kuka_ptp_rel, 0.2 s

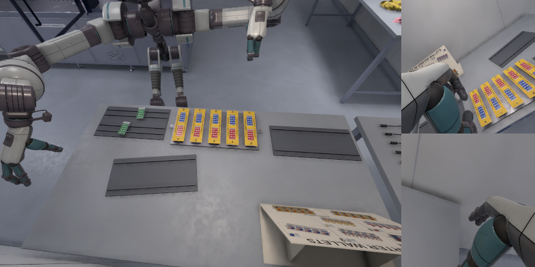R joints 131 45 -80 78 -122 87 -119, 948 -356 159, 0 0 -100, 86 -51 0, 119, tips 21 -14 152, 30 130 154, 6 130 154. L joints 147 84 -73 113 94 -88 20, 604 457 309, 2 0 -100, -98 19 -2, 13, tips 24 -35 133, 26 -82 135, 8 -55 93. Torso joints 279. Base. Camera 1284 214 761, -57 2 -82, 8 100 -3

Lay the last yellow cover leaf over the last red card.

END
